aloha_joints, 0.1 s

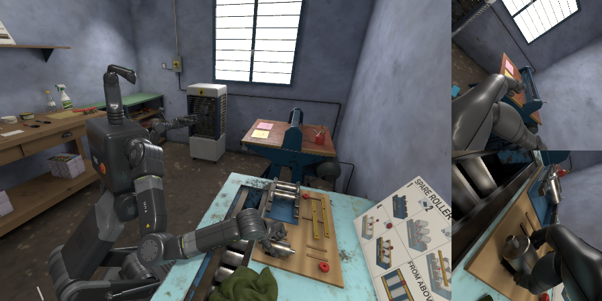R joints -26 43 70 95 75 -77 -77, 244 -696 32, 23 -45 -87, 90 44 1, 38, tips 16 21 124, 24 72 125, 6 75 125, -10 40 59, -21 40 54. L joints 21 -1 0 132 14 -57 88, 521 143 260, 65 -75 10, -76 -65 4, 96, tips 15 12 123, 21 -106 124, 4 -106 125, -13 -107 122, -28 -104 102. Torso joints 261. Base. Camera -271 -939 651, 65 64 -42, 71 -70 3
[0.360, -0.010, 0.001, 2.307, 0.251, -0.990, 1.527, 1.00, 0.015, 0.012, 0.123, 0.021, -0.106, 0.124, 0.004, -0.106, 0.125, -0.013, -0.107, 0.122, -0.028, -0.104, 0.102, -0.450, 0.752, 1.219, 1.654, 1.305, -1.347, -1.350, 0.40, 0.016, 0.021, 0.124, 0.024, 0.072, 0.125, 0.006, 0.075, 0.125, -0.010, 0.040, 0.059, -0.021, 0.040, 0.054, 0.261, 0.000, 0.000, 0.000]

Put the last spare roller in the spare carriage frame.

[0.358, -0.007, 0.005, 2.308, 0.257, -0.989, 1.528, 1.00, 0.015, 0.012, 0.123, 0.021, -0.106, 0.124, 0.004, -0.106, 0.125, -0.013, -0.107, 0.122, -0.028, -0.104, 0.102, -0.463, 0.789, 1.257, 1.681, 1.312, -1.390, -1.303, 0.24, 0.020, 0.065, 0.106, 0.021, 0.050, 0.118, 0.005, 0.052, 0.117, -0.010, 0.041, 0.057, -0.021, 0.041, 0.053, 0.261, 0.000, 0.000, 0.000]
